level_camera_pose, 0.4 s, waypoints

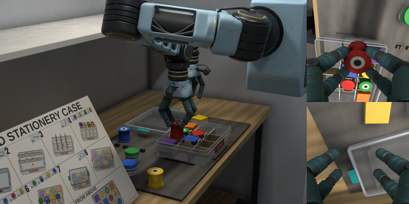R 138 470 1571, 0 100 0, -70 0 -71, 52, tips 19 -34 131, 19 34 131, -19 34 131, -19 -34 131. L 68 442 1212, -1 100 0, -93 -1 37, 24, tips 19 19 131, 19 -21 131, -19 -21 131, -19 20 131. Base. Camera 580, 0 30 95, 100 1 0
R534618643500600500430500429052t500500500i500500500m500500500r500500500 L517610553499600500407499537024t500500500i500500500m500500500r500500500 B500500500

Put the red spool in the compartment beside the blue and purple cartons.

R535617643500600500430500429053 L523614557500600500411500546009t500494498i500510497m500510497r500492498
